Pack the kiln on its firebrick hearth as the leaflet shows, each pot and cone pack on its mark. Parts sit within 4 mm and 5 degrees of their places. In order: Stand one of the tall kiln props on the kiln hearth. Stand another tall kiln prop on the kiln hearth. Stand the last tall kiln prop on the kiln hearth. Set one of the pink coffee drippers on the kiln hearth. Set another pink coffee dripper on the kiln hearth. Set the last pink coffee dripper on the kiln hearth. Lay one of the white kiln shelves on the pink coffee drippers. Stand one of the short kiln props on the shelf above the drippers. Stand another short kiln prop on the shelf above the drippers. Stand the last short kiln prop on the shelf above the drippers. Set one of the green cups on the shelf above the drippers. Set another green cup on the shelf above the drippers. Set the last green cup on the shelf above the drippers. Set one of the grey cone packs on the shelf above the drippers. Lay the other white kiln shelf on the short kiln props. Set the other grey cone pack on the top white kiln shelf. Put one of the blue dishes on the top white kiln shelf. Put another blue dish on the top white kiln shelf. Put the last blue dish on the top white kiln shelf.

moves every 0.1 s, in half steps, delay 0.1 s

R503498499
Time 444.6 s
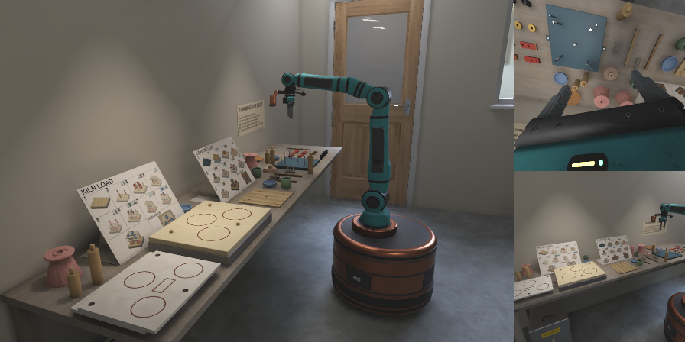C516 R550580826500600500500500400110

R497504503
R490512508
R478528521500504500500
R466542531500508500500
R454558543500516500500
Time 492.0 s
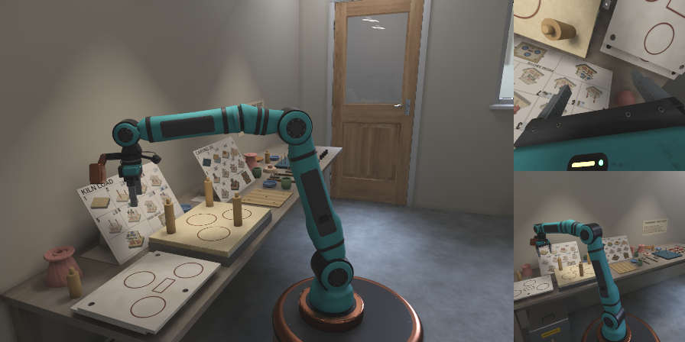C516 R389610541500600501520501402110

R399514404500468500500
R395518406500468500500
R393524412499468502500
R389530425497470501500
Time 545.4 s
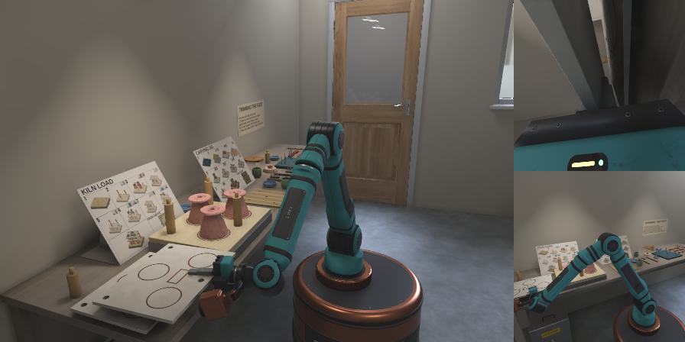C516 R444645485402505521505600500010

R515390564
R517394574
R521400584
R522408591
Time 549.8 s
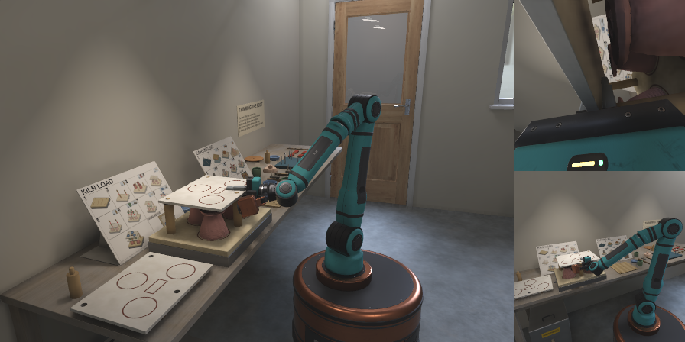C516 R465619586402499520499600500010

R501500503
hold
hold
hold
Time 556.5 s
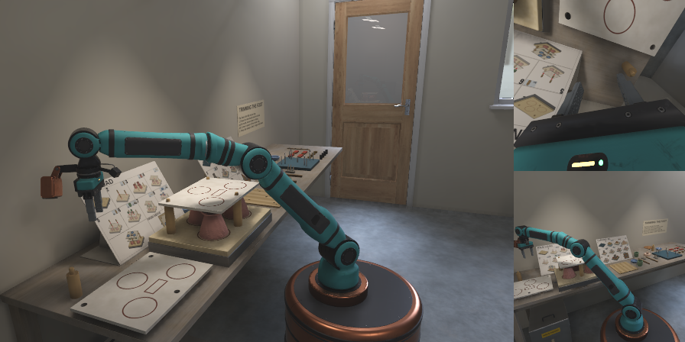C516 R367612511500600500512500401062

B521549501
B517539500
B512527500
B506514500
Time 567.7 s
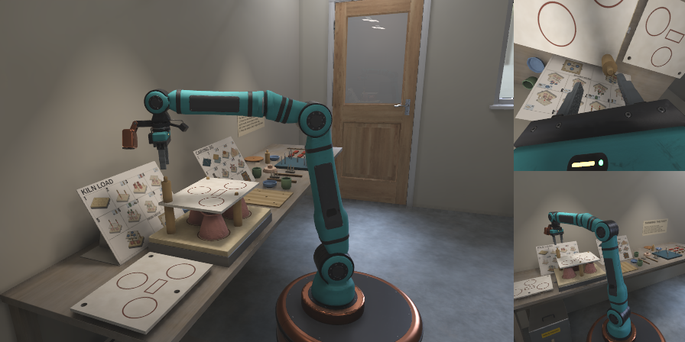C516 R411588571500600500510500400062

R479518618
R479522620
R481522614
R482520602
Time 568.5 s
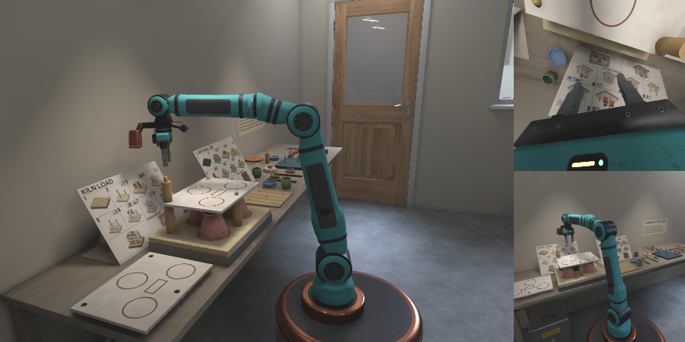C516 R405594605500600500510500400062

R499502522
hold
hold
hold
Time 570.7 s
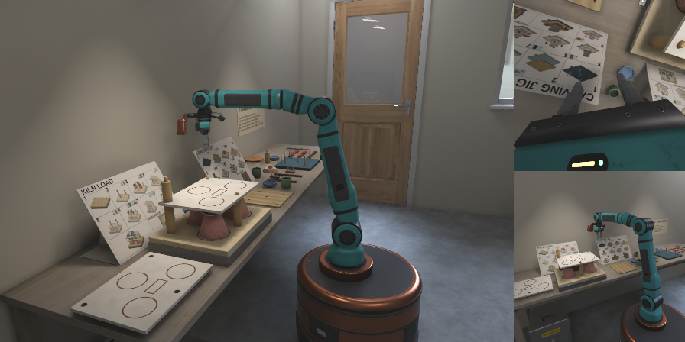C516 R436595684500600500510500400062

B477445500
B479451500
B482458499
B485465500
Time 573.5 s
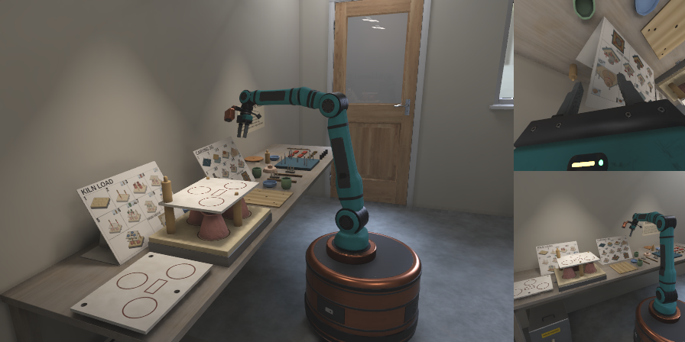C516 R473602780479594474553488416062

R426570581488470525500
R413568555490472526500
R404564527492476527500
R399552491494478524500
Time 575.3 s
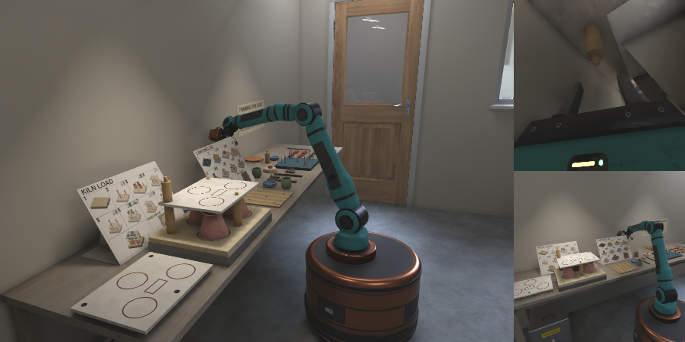C516 R435634784464581454579500438062

R504520500
R504536500
R505550498
R503560497
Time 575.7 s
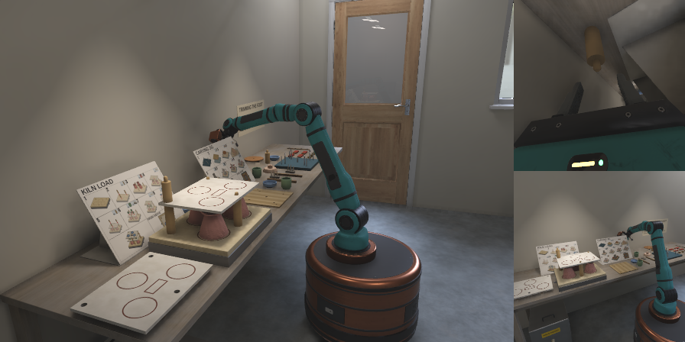C516 R436638784464581454579500438062

R501564498
R501562498
R501552498
R503540497
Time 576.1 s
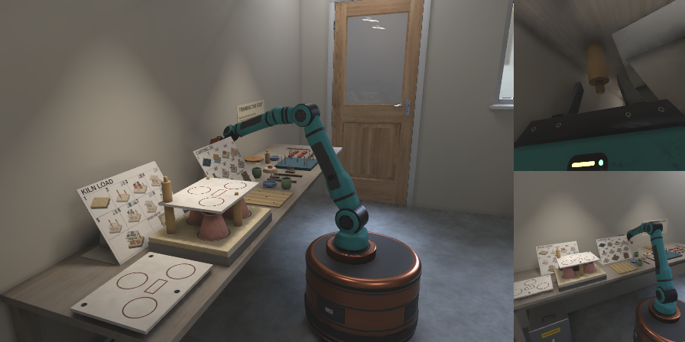C516 R435649784464581454579500438062

R503528499
hold
hold
hold
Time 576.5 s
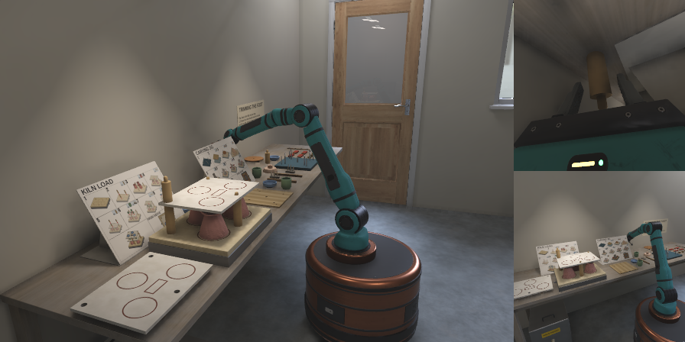C516 R436654784463581454579500438062

R502498496500500500460
R502498496500500500460
R501498498500500500460
R503496499500500500461
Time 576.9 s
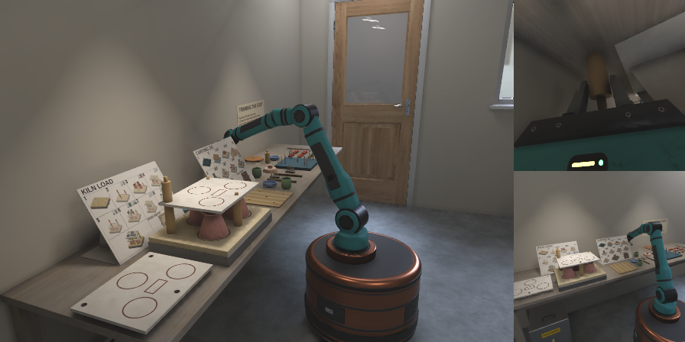C516 R436654784464581454579500438033

hold
hold
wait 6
R501480498
R503462499
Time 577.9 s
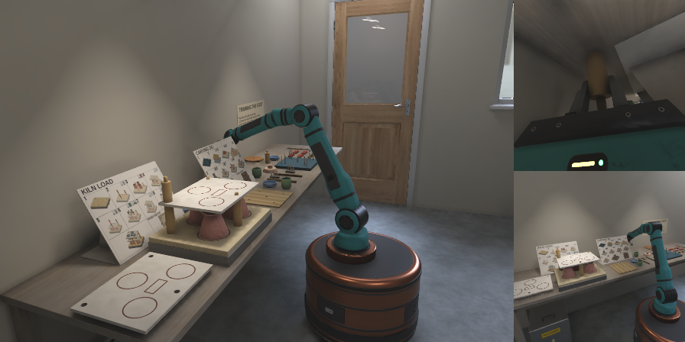C516 R436654784464581454579500438033

R507438503
R514418508502502501500
R521400516502504501500
R525388522502506501500
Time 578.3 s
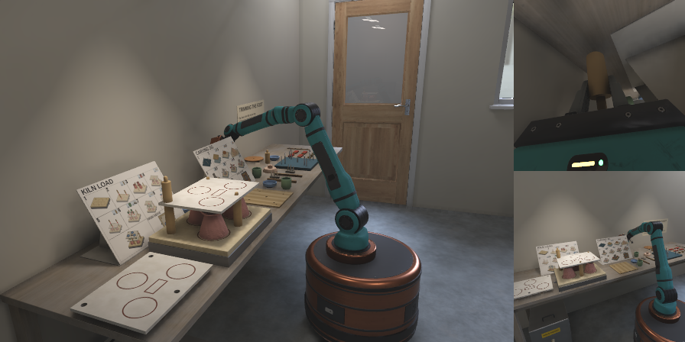C516 R437644785463581454578500438033

R530378527501510498500
R531372527501514498500
R532366526501518498500
R530360520502520501500
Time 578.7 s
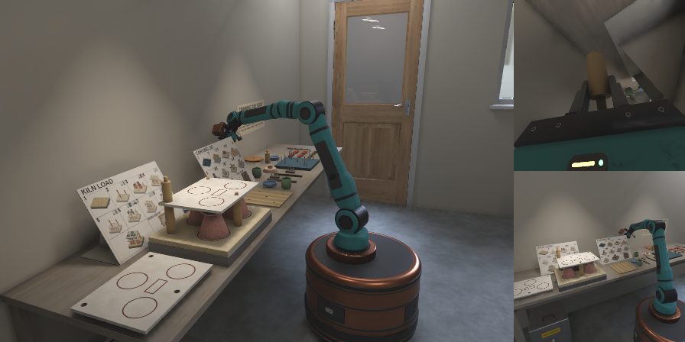C516 R441624789461581457574500433033

R522358505502522501500
R510358487502522501500
R495368458501524498500
R480382432500524500500
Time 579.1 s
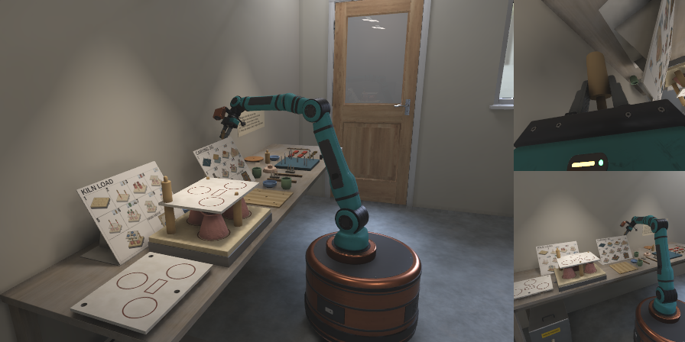C516 R444601790456582463565500424033

R469404403500524500500
R469420385501522503500
R472436373501522503500
R482446366499524502500
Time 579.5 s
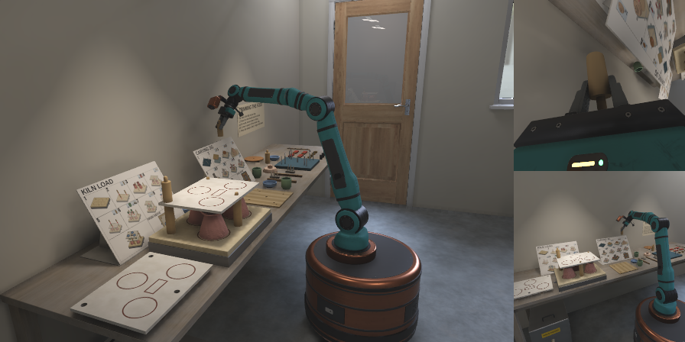C516 R439586775452582469554500416033

R488458361499524502500
R496466360499524502500
R499474357499520502500
R502482356499520502500
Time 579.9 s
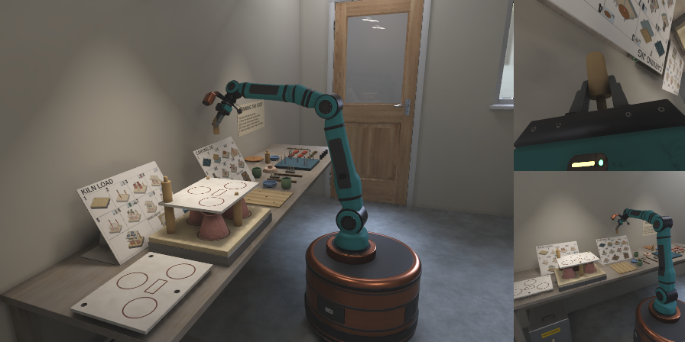C516 R437579752448582476542500409033

R502488356499516502500
R503494354498512504500
R504500355499508502500
R505504353
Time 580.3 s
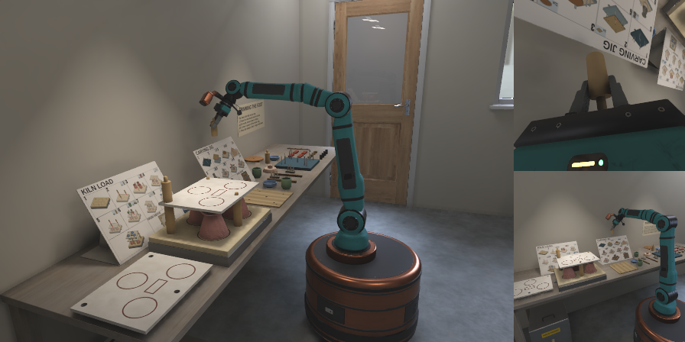C516 R437578728445581481533501406033

R505506353
R505508353
R507508354
R507510354
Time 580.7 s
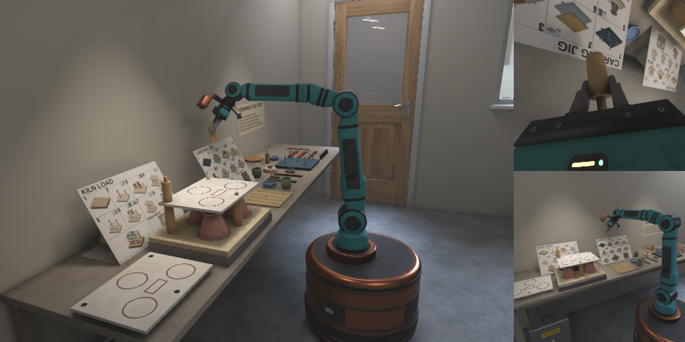C516 R437579703444581482532501405033

R507510354
R507512354
R506514356
R504516355
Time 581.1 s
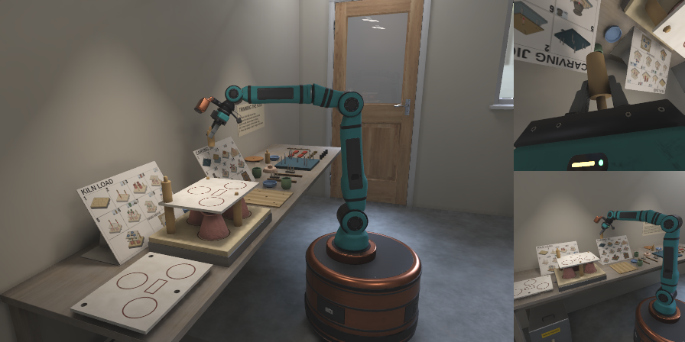C516 R438582679444581482532501405033

R506518356
R506520356
R505522357
R506524362
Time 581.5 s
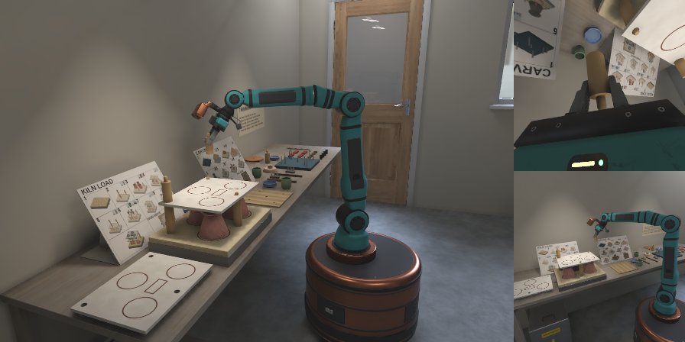C516 R439585655444581482532501405033

R504532375
R505538392
R505546421
R503552449
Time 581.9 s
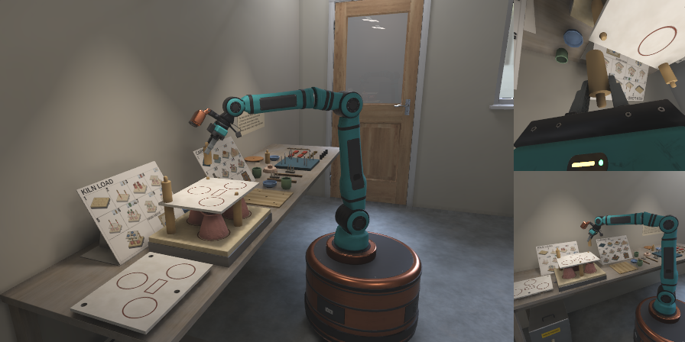C516 R439591634444581482532501405033

R503548475
R502538490
R503522499
hold
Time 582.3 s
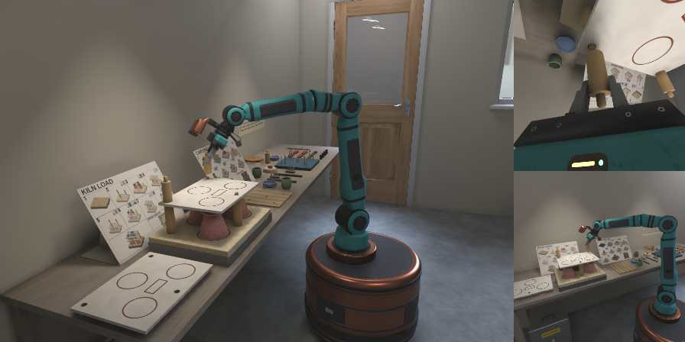C516 R439600629445581482532500405033

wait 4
R503498503
R502498505
hold
hold
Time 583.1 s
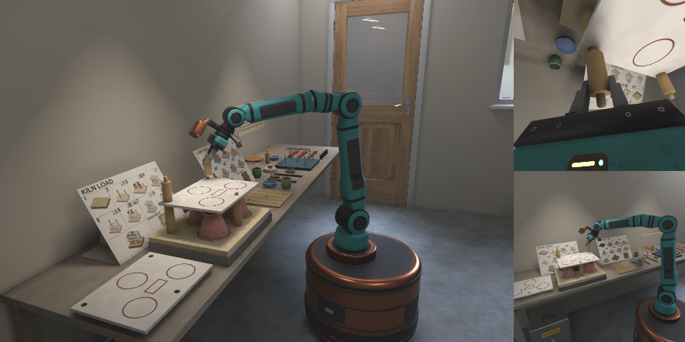C516 R439601629445581482532500405033

hold
R501504503
R498514504
R498522504
R499522502
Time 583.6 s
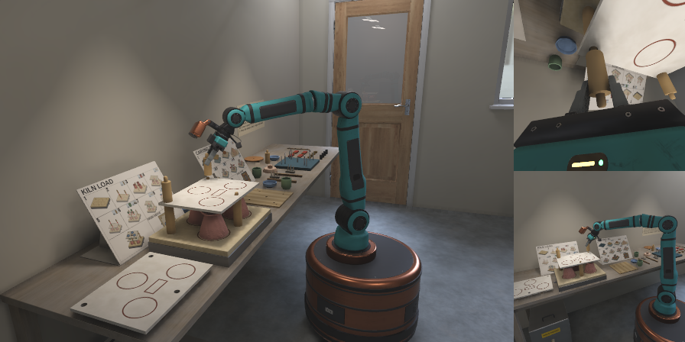C516 R439601629444581482532500405033

R502518501
R502514501
hold
R502504501499500502518
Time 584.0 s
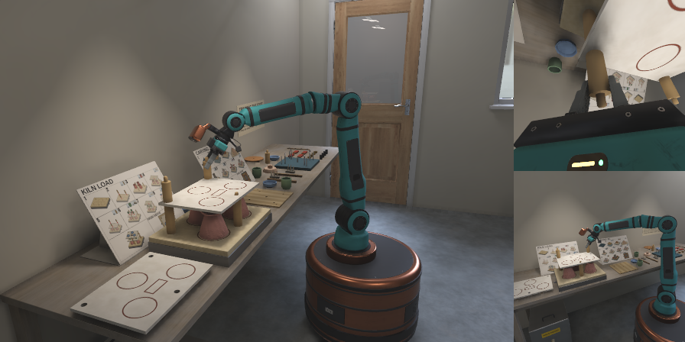C516 R439605629444581482532500405033

hold
hold
hold
hold
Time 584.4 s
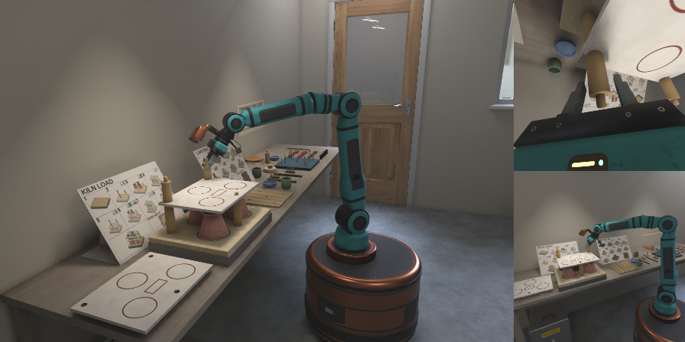C516 R439606629444581481532500405051

hold
R504482502
R504464502
R504438502
R503422503
R503412508
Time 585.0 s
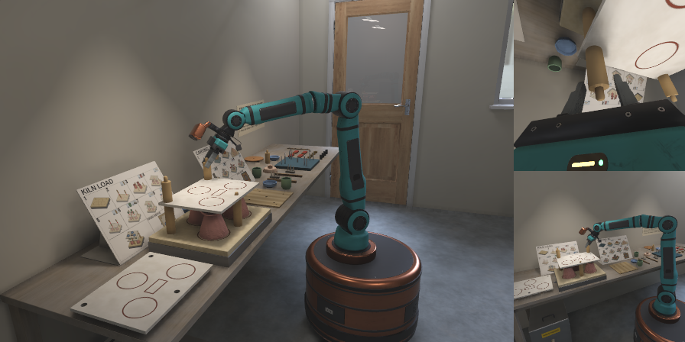C516 R439602629444581481532500405051

R505414518
R514430542
R521450569501500498500
R532474600
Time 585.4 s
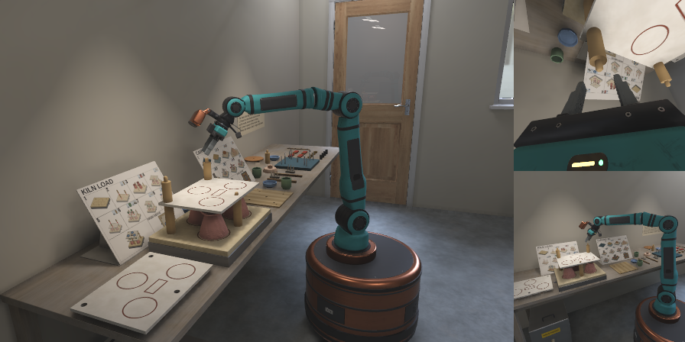C516 R440588632444581481532500405051

R537490622500502496511
R542502635500502496500
R545510639501502494500
R544512641502502495500
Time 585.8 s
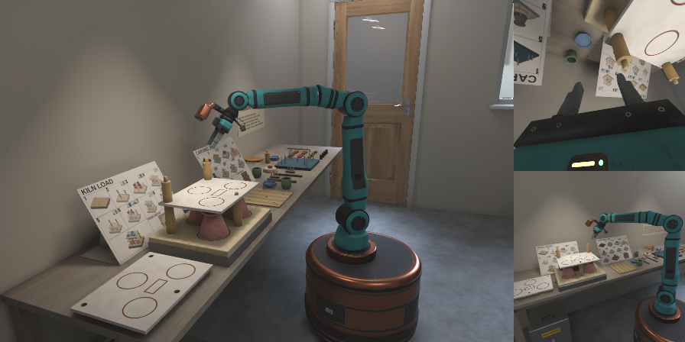C516 R445586650446582482532500405062

R546516640503502493500
R546516640504502491500
R546520640503502488500
R544520641504502486500
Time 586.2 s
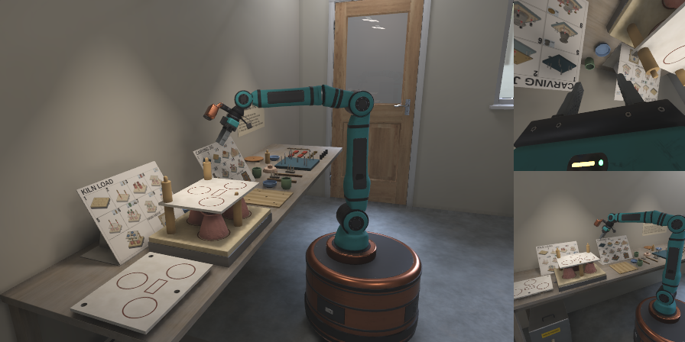C516 R452588673448584483531499405062

R544522641504502486500
R545522639504502486500
R546522640504502486500
R546522640504502486500
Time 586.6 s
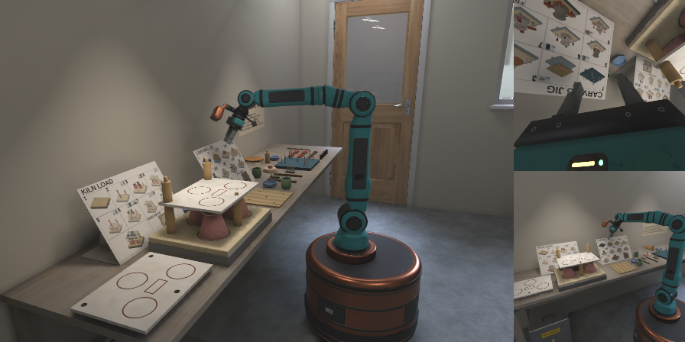C516 R459592697455588484530498405062

R545524639506504487500
R545524639507504485500
R545524639507504485500
R545524639505502485500
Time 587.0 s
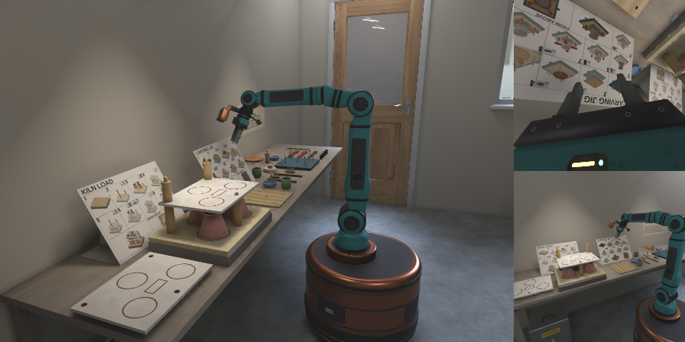C516 R467596720461591487529498404062

R545524639504502486500
R546524640504502486500
R545524639506502487500
R545524639507502485500
